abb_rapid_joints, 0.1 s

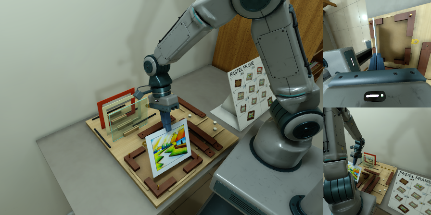R joints -40 28 -24 118 30 61 95, 384 185 204, -40 15 -91, 90 -13 -41, 1. Torso joints 592. Base. Camera 61 612 731, 49 -60 -63, -75 -66 4
MoveAbsJ [-40.3,28.2,-24.3,117.5,29.8,61.4,95.3], vmax, fine, tool0;
g_MoveTo 0.8;
Set_torso [591.6];
Set_base [0.0,0.0,0.0];

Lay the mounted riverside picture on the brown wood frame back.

MoveAbsJ [-40.1,29.5,-23.7,117.8,30.3,60.8,94.5], vmax, fine, tool0;
g_MoveTo 0.2;
